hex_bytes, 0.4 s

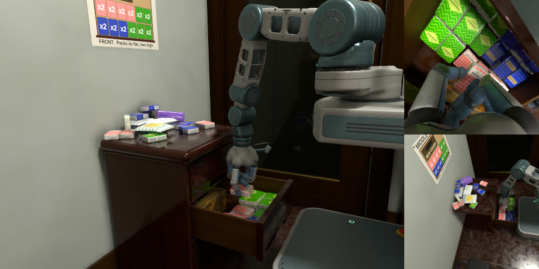R 125 414 923, -1 100 1, -53 0 -85, 38, tips 0 -28 158, -23 0 97, 0 29 159, 15 0 129. Base. Camera 793, -1 23 97, 100 4 0

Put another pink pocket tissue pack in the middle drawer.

7AD801AD37FD7F77F8CA7800800800800800800800800800800800800800800800
